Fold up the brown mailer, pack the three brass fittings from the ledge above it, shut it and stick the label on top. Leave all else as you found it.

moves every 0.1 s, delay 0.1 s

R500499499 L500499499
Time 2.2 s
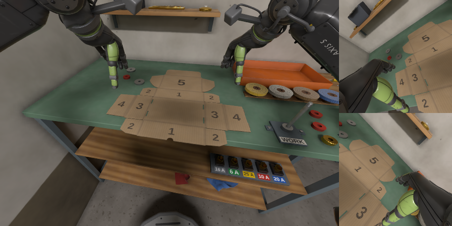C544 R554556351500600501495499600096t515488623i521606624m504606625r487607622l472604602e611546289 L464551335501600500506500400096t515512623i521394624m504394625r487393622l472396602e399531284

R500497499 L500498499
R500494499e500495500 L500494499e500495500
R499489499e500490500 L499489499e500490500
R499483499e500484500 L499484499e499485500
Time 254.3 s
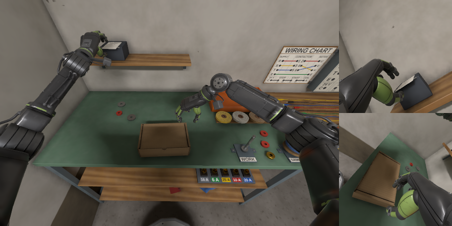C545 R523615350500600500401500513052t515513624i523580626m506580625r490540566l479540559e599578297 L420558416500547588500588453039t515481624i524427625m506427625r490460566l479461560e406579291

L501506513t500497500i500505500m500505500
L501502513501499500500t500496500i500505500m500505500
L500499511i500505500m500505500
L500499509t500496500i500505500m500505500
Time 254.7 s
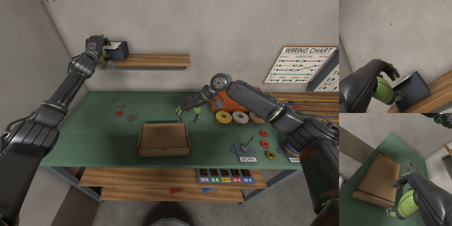C545 R523615350500600500401500513052t515513624i523580626m506580625r490540566l479540559e599578297 L420561422500546589500589454031t515478624i524432625m506433625r490460566l479461560e412578295

L500498506t500497500i500505500m501505500
L501498504t500496500i500505500m501505500
L500498502t500496500i500505500m500505500
L500497501t500496500i500505500m500505500
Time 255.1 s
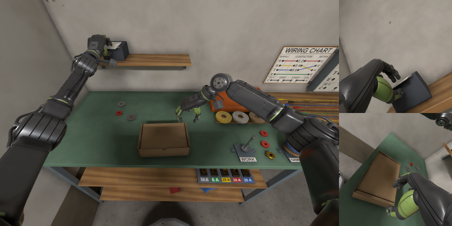C545 R523615350500600500401500513052t515513624i523580626m506580625r490540566l479540559e598578296 L420561426500546589501589454019t515473624i524439625m507440625r490460566l479461560e417574298

L500498500t500496500i500506500m500505500
L500499499t500496500i500506500m500505500
Lt500496500i500506500m500505500
L500498498t500496500i500505500m500505500
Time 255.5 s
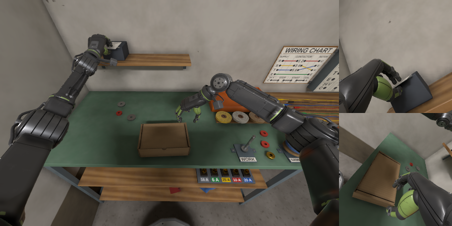C545 R523615350500600500401500513052t515513624i523580626m506580625r490540566l479540559e598578296 L420561427500546589501589454009t515469624i524445626m507445625r490460566l479461560e418573299

Lt500496501
Lt500496500
Lt500497499i499504499m500502499
Lt501492497i498507498m499505497r500499498l500499498
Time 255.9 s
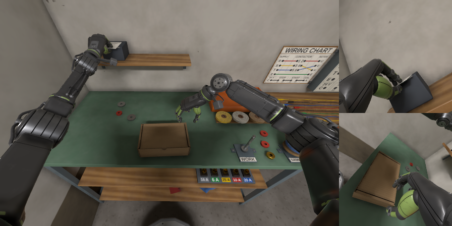C545 R523615350500600500401500513052t515513624i523580626m506580625r490540566l479540559e598578297 L420561427500546589501589454002t515466625i524449626m507449626r490460566l479461560e418573299

Lt501486495i497510497m499508496r500500497l501500497
Lt501484494i497510496m499508495r500500497l501500497
Lm499508496r500500497l501500497
L500498496t501487495r500500497
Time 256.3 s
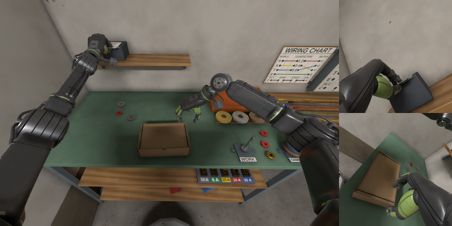C545 R523615350500600500401500513052t515513624i523580626m506580625r490540566l479540559e598578296 L420560427500545589501589455000t515463624i524450626m507450625r490460563l479461557e418573299

L500496493r500500497l500500498
L500493487r500500497l500500498
L501490480
L501487472r500499497l500499498
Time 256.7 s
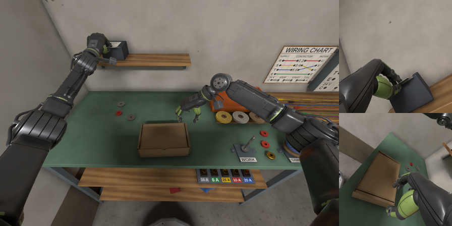C545 R523616350500600499401500513052t515513624i523580626m506580625r490540566l479540559e599578295 L420560426500546589501589454000t515462623i525451625m506451625r490460560l479461555e416574296

L500489469
L500492467e472507481
L501495463i497507497r500499499l500499499
L501497456
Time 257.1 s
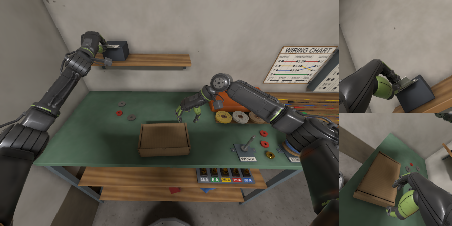C544 R523615350500600500401500513052t515513624i523580626m506580625r490540566l479540559e599578297 L420554412499545589500589455000t515462623i524452625m506451625r490459557l479460552e400580287

L502499449
L509503447r499499499l500499499
L518507451
L530512460e496519484
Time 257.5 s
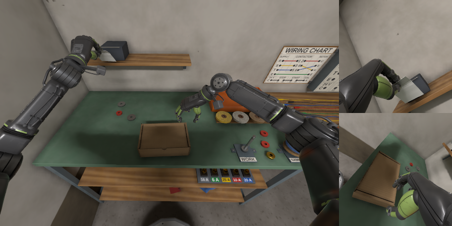C544 R523615350500600500401500512052t515513624i523580626m506580625r490540566l479540559e599578297 L423555391499545589500589455000t515462623i523452625m506451625r490458556l478459551e390587274

L539517469501500499500e507521494
L545519474
L546519476501499500500
L545519475
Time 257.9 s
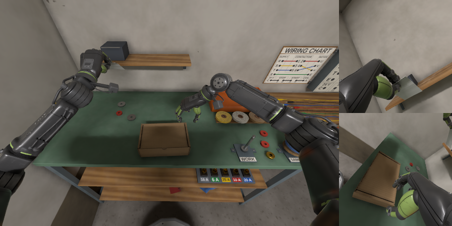C544 R523615350500600500401500513052t515513624i523580626m506580625r490540566l479540559e598578297 L437562379499544590501590456000t515462623i523452625m506451625r490458556l478458551e392595272

L544519474501499500500
L544519474e525524502
L544519475501500500500e527523501
L544519475501500500500e529523500
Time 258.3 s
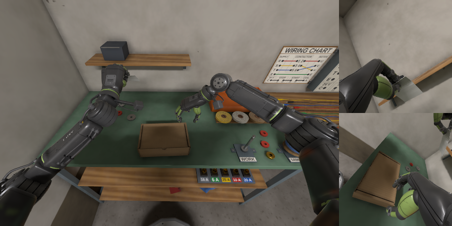C544 R522615350500600500401500513052t515513624i523580626m506580625r490540566l479540559e598578297 L458572368498543590501590457000t515462623i523452625m506451625r490458556l478458551e406609273

L544520475501499500500e532524499
L543519475e533523498
L543519475501499500500e534521496
L543519475
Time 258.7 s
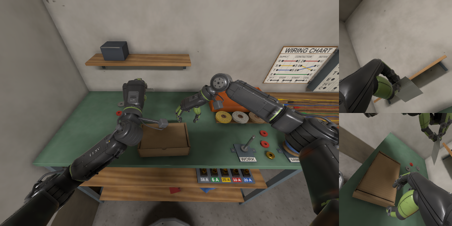C544 R522615350500600500401500513052t515513624i523580626m506580625r490540566l479540559e598578297 L477581358496542591502591458000t515462623i523452625m506451625r490458556l478458551e420619271

L541522475501500500500
L533531479501500500500
L524538483e514514484
L512534490
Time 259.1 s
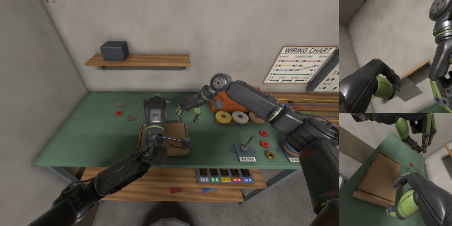C544 R522616350500600500401500513052t515513624i523580626m506580625r490540566l479540559e598578297 L491591349496541591502591459000t515462623i523452625m506451625r490458556l478458551e429625267

L502524495
L498512498
hold
hold
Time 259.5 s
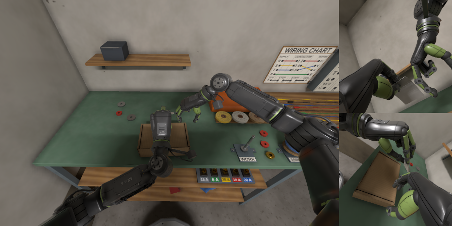C544 R522615351500600500401500513052t515513624i523580626m506580625r490540566l479540559e598578297 L495602347495541591502591459000t515462623i523452625m506451625r490458556l478458551e430628263

hold
hold
hold
L497498500
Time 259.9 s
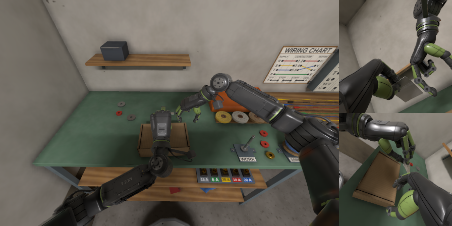C544 R522615351500600500401500513052t515513624i523580626m506580625r490540566l479540559e598578297 L495602347496541591502591459000t515462623i523452625m506451625r490458556l478458551e430628263

hold
hold
hold
R497499500t500510501i500490500m500490500 L500513494
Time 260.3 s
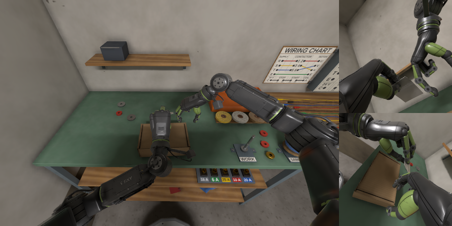C544 R522615351500600500401500513052t515513624i523580626m506580625r490540566l479540559e598578297 L494602347496541591502591459000t515462623i523452625m506451625r490458556l478458551e430628263

R495500501t500505500i500498499m500498499 L501526489
R492499502t501516498i500492499m500493498r500501498l500500498 L500526483
R489499502t500504500i500495500m500495500r499500500l500499500 L500516480
R482500502t500502500i500496500m500496501r500500501 L500513480e496503489
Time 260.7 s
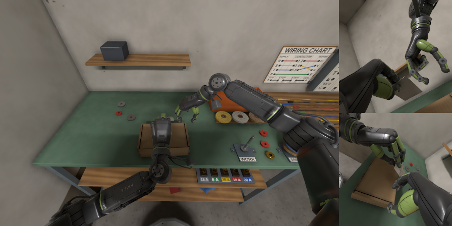C544 R521616351500600500401500513039t515521624i523575625m506575624r490540565l479540559e596578298 L495610343495541591502591459000t515462623i523452625m506451625r490458556l478458551e429630258

R475501501t500499501i500497500m500497501 L500514482
R467503499t500508498i500495499m500497499r500500499e479499511 L499515485499500500500t500487496i498506498r500499500
R462506497t502520495i499490498m500492497r500500497l501501498e476501511 L499515486498500500500
R462508496t500503500i500499500m500498500r500500499l501500500e475503510 L500514488496500500500
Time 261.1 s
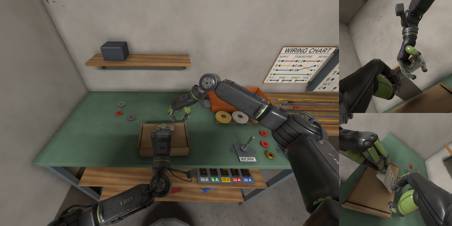C544 R511617352500600499401500512028t515526624i523569625m506569625r490540566l478539559e589578302 L495617336495541591502591459000t515462623i523452625m506451625r490458556l478458551e427632252

R465511495t499493502i501504501m500502501r500500501l500500501 L500514490494500499500
R473515495m500504502 L500513493493500499500
R481519495 L500511495493500500500
R490519497 L501508496495500500500
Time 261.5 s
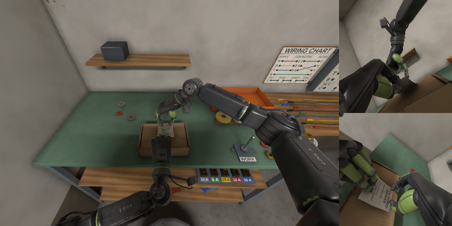C544 R496622351500600499401500512026t515527624i524568625m506568625r490540566l479539559e580580305 L495624332496548587503588452000t515462624i523451625m506451625r490457556l478458551e428633249

R496517498 L501506497497500500500
R499515498 L500504498
R500514498
R501512498
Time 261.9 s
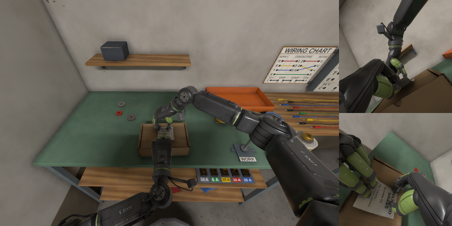C544 R493630350500600500401500513029t515525624i524569625m506569625r490540566l478539560e577584305 L495627331496553585503585447000t515462624i523451625m506451625r490457556l478458551e428634247

R501515498
R501516498
Rt501501500i499500500
Rm500502501
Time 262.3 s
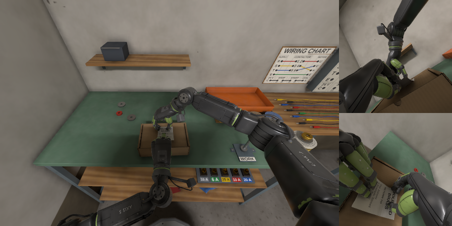C544 R493630351500600501401499513029t515524624i524568625m506568625r490540566l478539560e576585306 L495627332496553585503585447000t515462624i523451625m506451625r490457556l478458551e427634248

hold
Rt501502500 Lt500491497i499505498m500505497
L500498501t500497499i500502499m500502499
Rt501506499i500499500m500499500r500500499l501500499 Lt500501500i500499500m500499500
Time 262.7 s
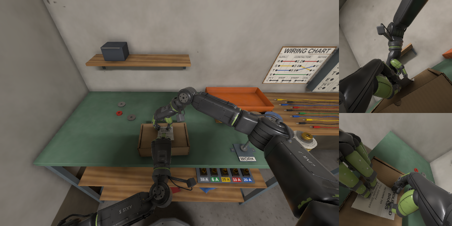C544 R493630351500600501401500513030t515523624i523568625m506567624r490540566l478539560e576585306 L495627332496553585503585447000t515462624i523451625m506451625r490457556l478458551e427634248

Rt501510499i500497500m500497500r500500497l501500497 Lt500503500i500496501m500497500
Rt501510498 L500499501t500505500i500494501m500495500
Rt501511498i500496499r500500497l501500497 L499498501499500500500t501512500i500485500m500485500r500502503l501502502
Rt501508499i500498500m500501500r500500497l501501497 L499498501498500500500t501513500i499490499r500502506l500501503
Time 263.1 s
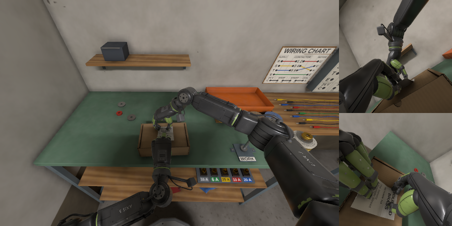C544 R493630351499600501401499513028t515523624i524568625m506565624r490540563l479539557e576585306 L495627332496553585503585447002t514465624i524448626m506448625r490457556l478458551e428634249

R502515498m500501500 L499497500497500500500t501512500i500491499r500500505l501502506
Rt501506499r500500497l500501498 L500497499495500500500i500496500r500500503
Rt501505500r500501498 L500496498495500499500r500500502l500500502
Ri499500500m500501501 L500495496495500499500r500500502l500500502
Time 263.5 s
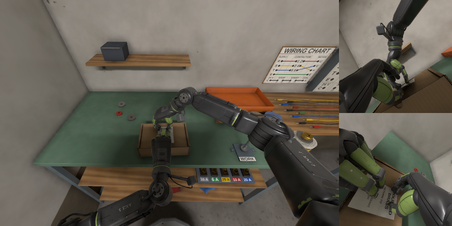C544 R493630351499600500401499513027t515524624i524567625m506565624r490540560l479540554e576585305 L495626332496557582502582443028t515479624i523436625m506435625r490458562l479461556e428634249

Rt500504500m500502501 L500495492495500500500t500501500r500500502
Ri500501500r499501501l500500501 L500495488495500500500t501500500r500500502l501501503
Rt500503500 L500495483495500499500t500499500l501500501e501502496
Rr500500502l500500502 L501495479495500499500r500501501l501500501
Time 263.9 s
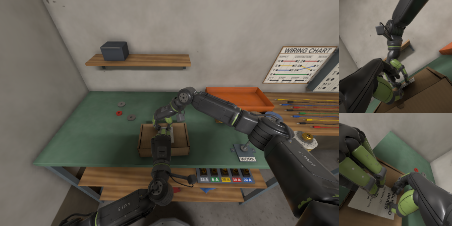C544 R493630350500600500401500512027t516523624i523566625m506565624r490541559l479540554e576585305 L495625330496562578503579438028t516478624i523435625m506435625r490459564l478461559e429634248

Rt498504500 L500497479496500500500t499496500r500501501
Rt499505499m500501500 L500499480497500500500t499493500
Ri500500501r500501499l500500499 L500501479498500500500r500500501
L500502480
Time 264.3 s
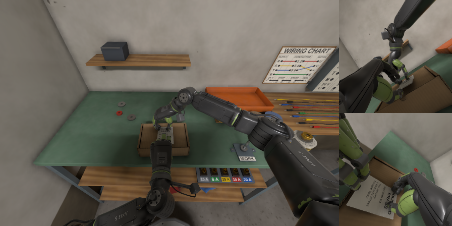C544 R493630351500600501401500513028t517524624i523567625m506566624r490541561l478540556e576585306 L496624320497566575503575434023t515473624i523435625m506435625r490460565l479461559e430635243

Rt499507499i500499500m500500501r500501498l500500498 L499502487
Rm500499500r500500498
Rl501501498
Rr500500498
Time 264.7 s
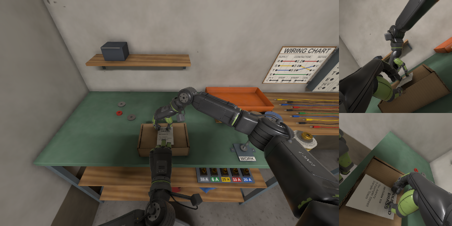C544 R493630351499600501401499513028t516524624i523567625m506566624r490542559l478540554e576585306 L496625316497567574503575433021t515471624i523435625m506435625r490459566l479461560e429636241

hold
hold
L500500502
Rr499500500 L500501503
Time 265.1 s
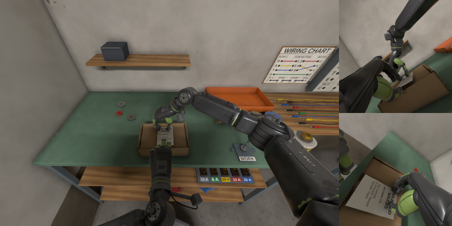C544 R493630351500600500401499513027t516524624i523567625m506565624r490542558l479541552e576585306 L496625316496567574503574433021t515471624i523435625m506435625r490459566l479461560e429636241

hold
Rl500500501
hold
hold
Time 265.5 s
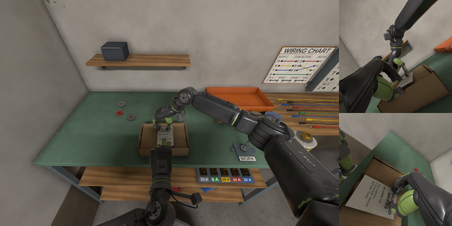C544 R493630351500600500401499513027t516524624i523567625m506565624r490542558l479541553e576585306 L496625316496567574503574433021t515471624i523435625m506435625r490459566l479461560e429636241

R501510499 L497516495497500500500e493499496
R501506499499501500500 L495531491495501500500
R501505498 L495536494493501500500
R501505496 L496534500492501500500
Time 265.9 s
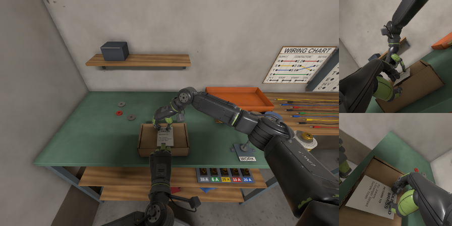C544 R493630351500600500401500513027t516524624i523567625m506565624r490542558l478541553e577585305 L495632314497569572503572431021t515471624i523435625m506435625r490459566l479461560e427635238

R501505493 L497524506493500499500
R500505490l500500499 L499512510495500499500
R500505486t502504500m500501501 L500503507
R500505482t503502501i500501501r500500501l501500500e509501497
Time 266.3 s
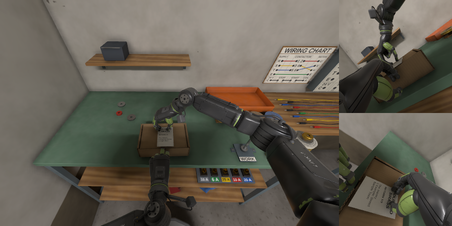C544 R493630349500600500401500514024t512526623i523566624m506565624r490542558l478541553e578585304 L494643316498576565503565424021t515471624i523435625m506435625r490459566l479461560e426635237

R500505479t504500501m500502501l501499502 Lm500499501
R500505479i500502501r500500502
R501506479t505499500m500502500r500499503l501499503
R501506478r500499503
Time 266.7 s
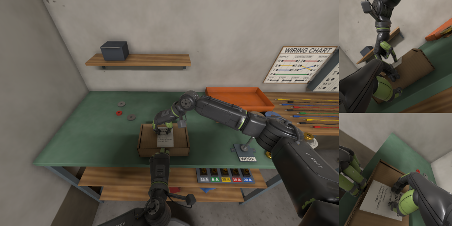C544 R493630343499600501401499514025t510527624i523566625m506567625r490542559l478540554e582585303 L494643316498576564503564424021t515471624i523435625m506435625r490459566l479461560e426635237

R501506479l500500502
R501506481499500499500t503499501i501502500r500500502l500500502 Lm501499501
R501505482
R501505484r500500502
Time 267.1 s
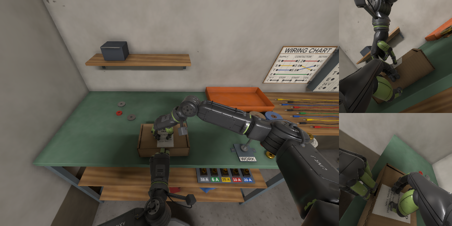C544 R494630335499600501401499514027t512526624i523567625m506567624r490541562l478540557e585586302 L494643316498576564503564424021t515471624i523435625m506435625r490459566l479461560e426635237

R501505488t503498500 Lm500499500
R501505491l501500501
R501505493
Rt503500500
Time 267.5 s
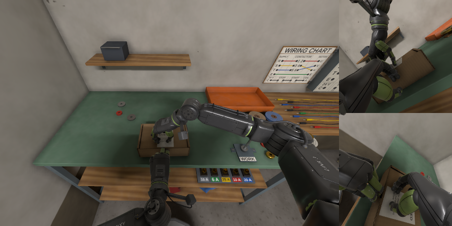C544 R494631332500600501401499514027t512526624i524568625m506567624r490541564l479540558e587586301 L494643316498576564503565424021t515471624i523435625m507435626r490459566l479461560e426635237

Rt503503500i500499500m500499500r500500499l500500499
Rt503505500i500498500m500498500r500500497l500500498
hold
Rr500500497l501500498 Lm499499500
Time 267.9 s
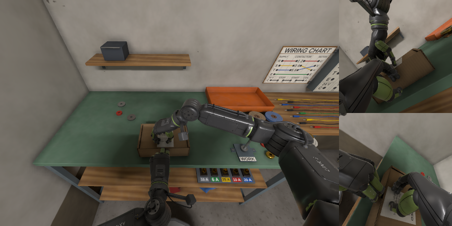C544 R494631331499600500401499514026t513526624i524568625m506566624r490541562l479540557e587586301 L494643316498576564503564424021t515471624i523435625m507435626r490459566l479461560e426635237

Rt502502500i500499500m500500501r500500497l500501498
Rt502501500m500501501r500501498 L500499498
Rt502500500i500499500m500502500r500501500 Lm500499500
Rt502499500i500501500r500500501l501499501
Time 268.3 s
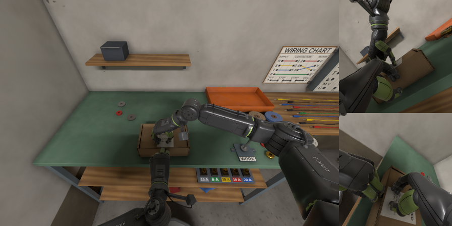C544 R494631331499600500401499514025t513526624i524568625m506565624r490541560l478541555e587586301 L494643316498576564503565424021t515471624i523435625m506435625r490459566l479461560e426635237

Rr500500502l501499502 Lm501501500
Rm500502501r500500502
R501502497t502498501i500502501m500503501r500500502 L499499495t500512500i500488500m500489500
R501496498t502494501i500506501m500507501r500500502l500500502 L500499487502500500500t500516500i500484500m500485500e497499495
R505484501500501500500t502489501i500511500m501512501r500499503 L500499481504500500500i500487500e496499491
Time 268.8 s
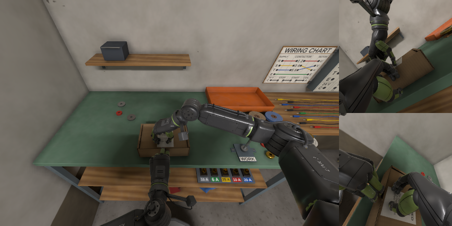C544 R494631331500600500401500514028t514525624i523568625m506568625r490541563l479540557e587586301 L494643314498576565503565424032t515476625i523429626m506429626r490459566l479461560e426635237

R512467507501502501500t501489500i500511499m500511500r500500502l500500502 L500499480505500500500e496499489
R523461510501503503500i500507500m500507500r500500502 L500499480504500500500
R535466511501506505500r500500501l500500501 L501499480504500500500m500499500
R544474510501509506500 L501499480504500501500
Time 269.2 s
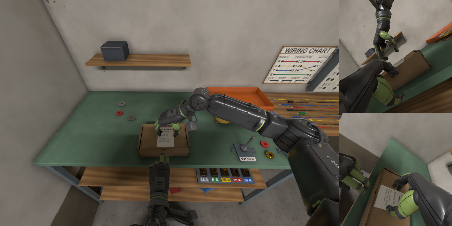C544 R501618334497600501402496517051t515514624i523580625m506580625r490541565l479540559e592581300 L495643306498572569503569428052t515487624i523420625m507420626r490459566l479461560e424635232

R547477509502510507500 L501499480505500501500
R546478509502509507500e538491472 L500499483504500500500
R545478509502509507500e534491471 L500500488
R539481508502508506500e527492474 L499500493501500500500
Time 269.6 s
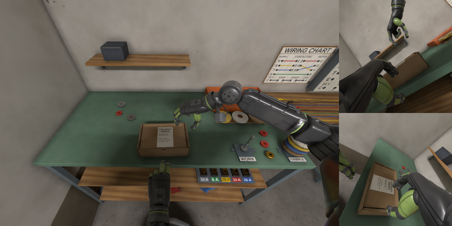C544 R520608339486599505406486531052t515513624i523581626m506580625r490540566l478540559e608578290 L495642299497568574502574432052t515487624i523420625m507420626r490459566l479461560e423635227

R528487505501506505500 L499499497
R515492503500504503500
hold
hold
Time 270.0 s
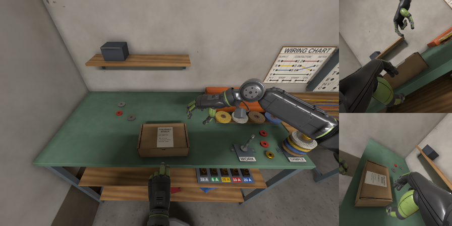C544 R531604341480598508410479538052t515513624i523581626m506580625r490540566l478540559e617576281 L495643298497567574502574433052t515487624i523420625m507420626r490459566l479461560e422635226

R499499499
hold
hold
hold
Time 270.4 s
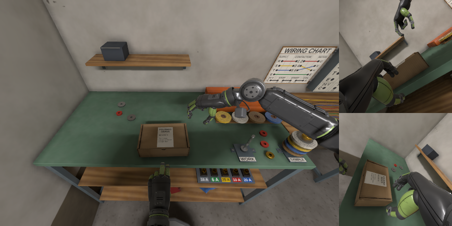C544 R531604341481598508410479538052t515513624i523581626m506580625r490540566l478540559e617575281 L495642298497567574502574433052t515487624i523420625m507420626r490459566l479461560e422635226

hold
hold
hold
hold
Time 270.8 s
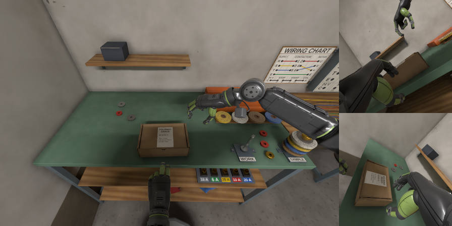C544 R531604341481598508410479538052t515513624i523581626m506580625r490540566l478540559e617575281 L495642298497567574502574433052t515487624i523420625m507420626r490459566l479461560e422635226

hold
hold
hold
hold
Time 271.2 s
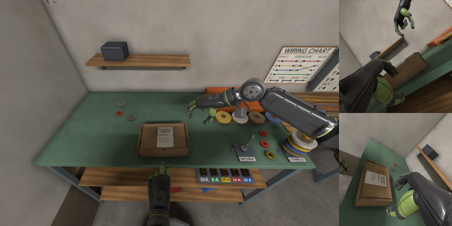C544 R531604341481598508410479538052t515513624i523581626m506580625r490540566l478540559e617575281 L495642298497567574502574433052t515487624i523420625m507420626r490459566l479461560e422635226

done
